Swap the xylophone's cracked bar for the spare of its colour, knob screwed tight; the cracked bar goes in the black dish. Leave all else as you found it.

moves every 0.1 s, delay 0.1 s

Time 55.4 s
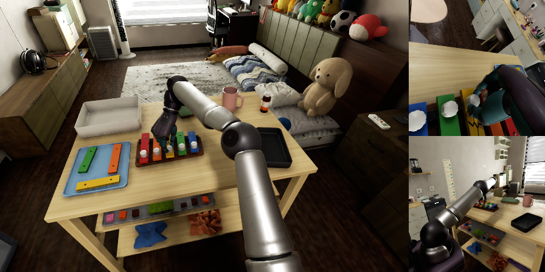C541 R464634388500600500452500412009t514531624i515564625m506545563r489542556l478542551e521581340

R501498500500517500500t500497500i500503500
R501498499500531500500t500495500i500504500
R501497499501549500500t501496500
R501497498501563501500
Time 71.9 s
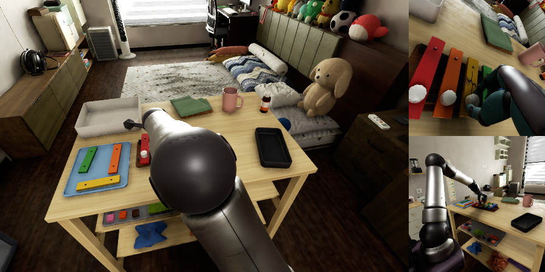C541 R464634388501600498495502600009t517530624i515563625m507544566r490541558l479540553e500541290

R502497498502447501500
R502497498501449501500t498508498m500501498r500501499l500501499
R502497499501449501500
R501497499500445501500
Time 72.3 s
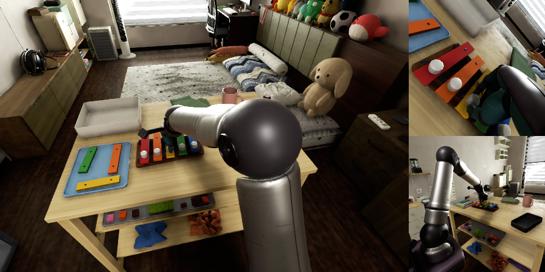C541 R464634388502600499443501582009t515530624i515564625m507545563r490542557l478541551e520539300

R501497500500439502500r499501499l500501500
R501497500499433502500
R502497500499427503500
R502497500499424503500
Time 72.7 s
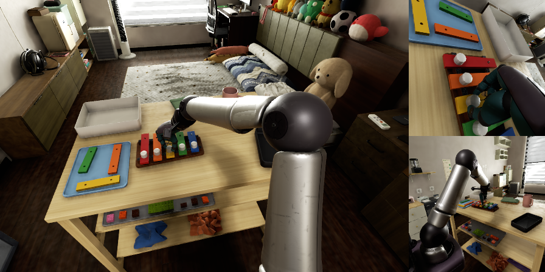C541 R463634388503600500405503530010t514529624i516562625m507545563r490543556l478542551e537548316

R502498500499422503500
R503499500499422502500
R503499500499423501500
R503500500499430501500
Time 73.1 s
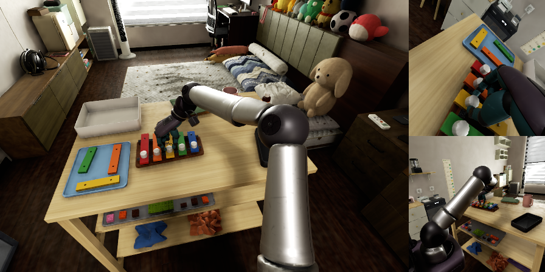C541 R463634388500600501413501450010t515528624i516562625m507545563r490543556l478542551e536567334

R502500500499441500500
R502499499499459500500
R502499499
hold
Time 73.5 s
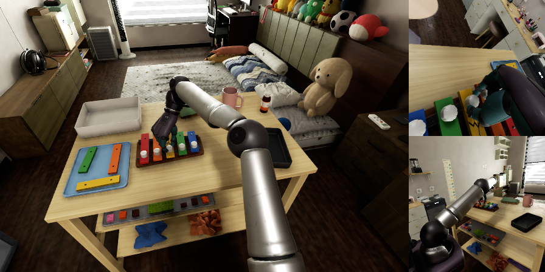C541 R464634388499600500450500414010t515528624i516562625m507545563r490543556l478542551e523580340

hold
hold
hold
R501499500500502500500t500508498i501492498
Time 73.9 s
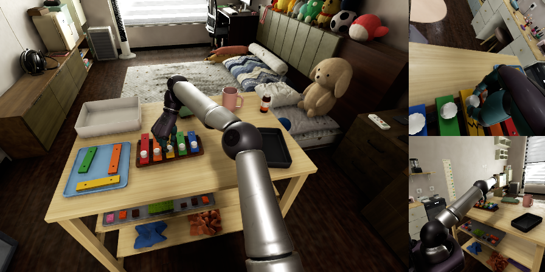C541 R464634388500600500452500412010t515529624i516562625m507545563r490543556l478542551e521581340

R502499500500506500500t500503499i500497499
R502498500500517500500t500499500i500501500
R502498500500531500500t500497500i500502500
R501498500500549500500t500495500i500504500
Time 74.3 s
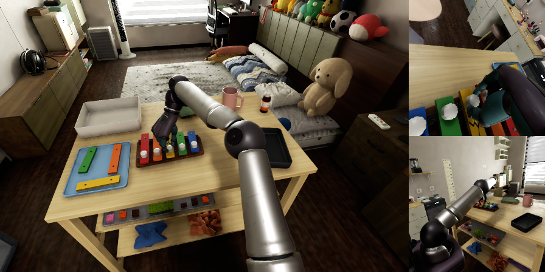C541 R464634388500600500441500419012t515527624i516565626m507545563r490543556l478542551e526578339

R501497499500563500500t500496500
R501497499500573500500t500498500
R502497498500578501500i500502500m500500502r500499501l500499501
R502498498501580501500m500499506r501497503l500500503e510434439
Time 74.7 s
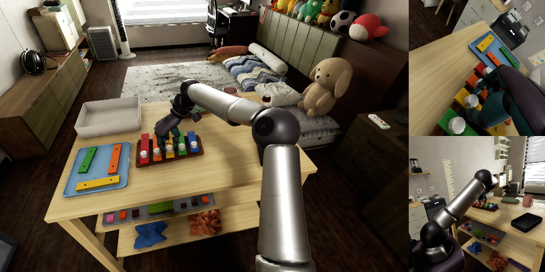C541 R463633388501600500403501476018t515524624i515568626m507545563r490542556l478542551e539561329

R503499498501579501500m500498507r500498506l500499504
R503499499501575501500m500499507r500499504l501498506
R503498500501569501500m500500506r500500503
R502497500501563501500m500500502r500500502l501500502
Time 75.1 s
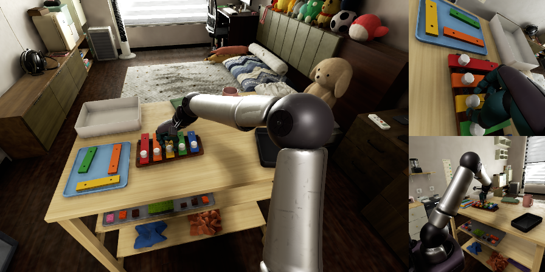C541 R464633388501600499415502553017t515524624i516569626m507543572r490540562l478540557e533544311

R502496500502558501500m500500502r500500502l500500502
R501496500502554501500r500500502
R501496500502552500500r500500502
R500496500502553500500m499501501r500500502l501499501
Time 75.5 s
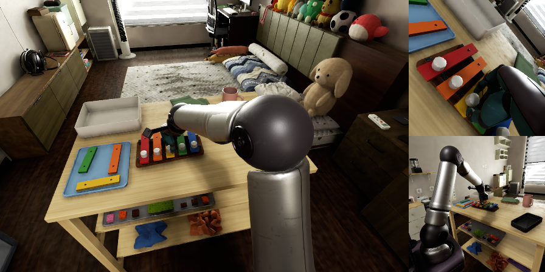C541 R464634388500600498459502591017t515524624i516569626m507543573r490540564l478540559e515539297

R500497500502555499500r500500502
R500496500502559499500
R500496500502566499500
R500496500502572498500i499500500
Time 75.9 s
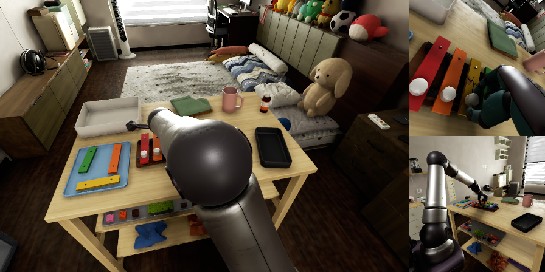C541 R465634389499600498517502598018t515524624i516569626m506544574r490540566l479539560e495543288

R500497499502577498500
R499498498501579498500
R499499498501580498500
R499500497500574498500t500505500i500494500
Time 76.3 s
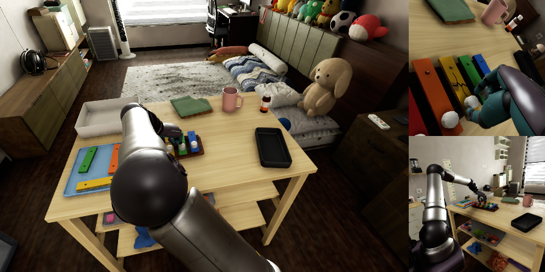C541 R465633389499600500584501555018t515524624i515570626m506544574r490540566l479539560e477559292

R499501497500563498500
R500501496499545499500i500493500
R501500496499524499500t501502500i500497499
R501499497499502500500t502505499i501494498m500500498r500501498l500501498
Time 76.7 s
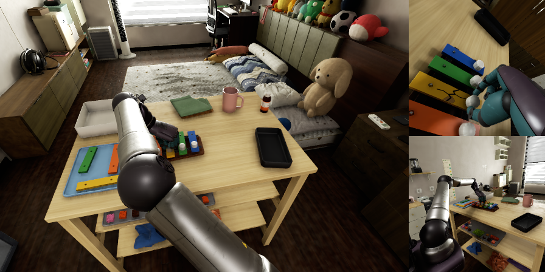C541 R465633389500600501600500502012t514527624i515564626m506544574r490540566l479539560e474572305

R500499498499483500500t502510497i502491496m500500497r500500497l501500497
R500498498500465500500t501511497i501492497l501500497
R501498499500447500500t500512497i501490497m500500497r500500497l501500497
R501497498500434500500t500511498m500500497r500500497
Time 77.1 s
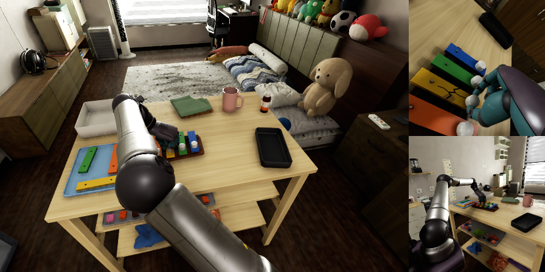C541 R464634389499600500596501529010t515529624i515562625m506544571r490540563l479539557e474566298

R501497498500426500500m500500497l500500498
R501497498501423500500t500511497m500500497r500500497l500500498
R501497497501422500500
R501497497501424500500t499511497m500500497r500501497l500501498
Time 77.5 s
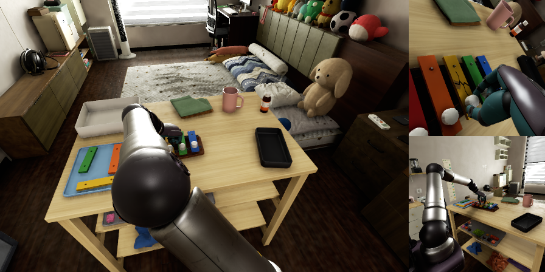C541 R464633389499600498548502588010t516529624i515562625m506544567r490540559l479539554e486549287

R501497497502431500500
R501497498502438501500t498510497m500500497l500501498
R501497498502443501500
R501496499501446501500m500501498r500501499l500501499
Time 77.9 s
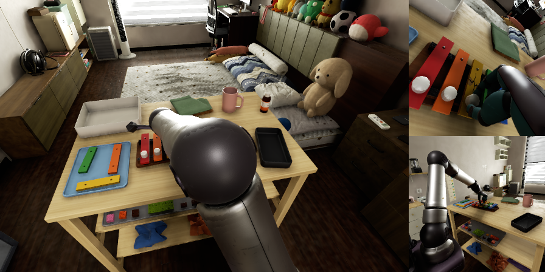C541 R464634388501600498480502598009t516530624i515563625m506544564r490541557l479541552e506540292

R501496499501448501500
R501496499501447501500t498508498l500501499
R501497499501443501500r499501499
R501497500500439502500
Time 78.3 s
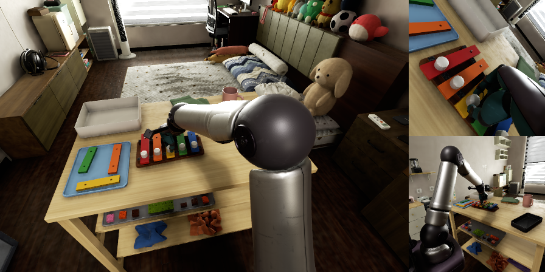C541 R464634388502600500431502572009t514530624i515564625m506545563r490542557l478542551e526540304

R501497500499432502500
R502497500499427503500
R502497500499424503500
R502497500499422503500
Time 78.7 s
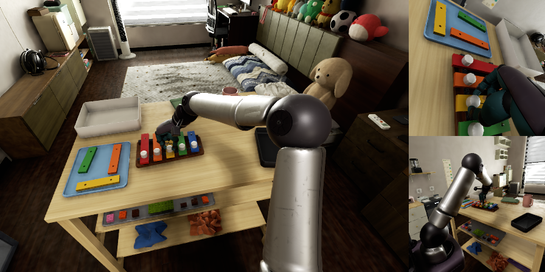C541 R463633388502600500400502508010t513528624i515562625m506545563r490542556l478542551e539553321

R502498500499422502500t501511497r500501500
R502499500499423501500
R503499500499431501500
R503499500499442500500
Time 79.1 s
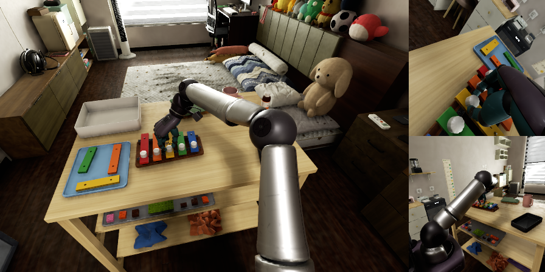C541 R463633388500600501426501433010t515529624i515562625m506545563r490543556l478542551e532572337

R502499499499461500500
hold
hold
hold
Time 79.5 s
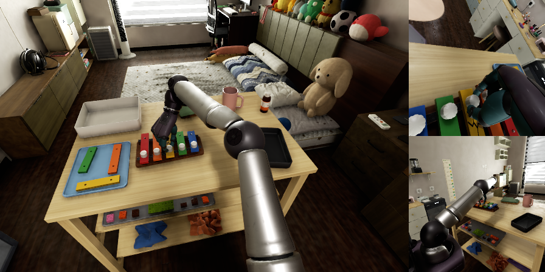C541 R464633388499600500452500413010t515529624i515563625m506545563r490543556l478542551e522581340

hold
hold
R501499499500502500500t499507498i501492498
R501499499500506500500t500502499i501497499
